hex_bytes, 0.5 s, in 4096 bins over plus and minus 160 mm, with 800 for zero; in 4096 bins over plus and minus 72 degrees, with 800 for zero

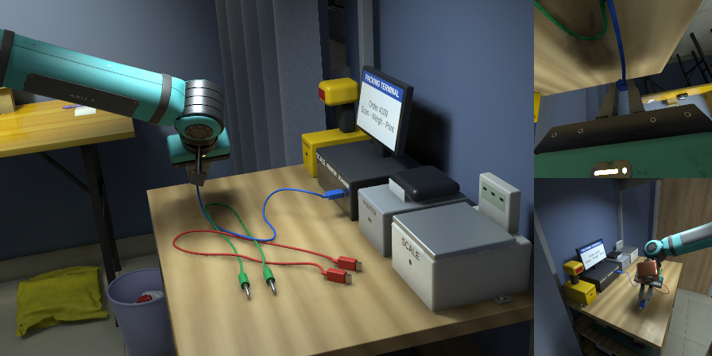R -179 457 1226, -18 74 65, -96 0 -26, 17. Camera 1338, -3 37 93, 100 9 0

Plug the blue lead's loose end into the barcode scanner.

6BB4EB851AD37FEB11EDC
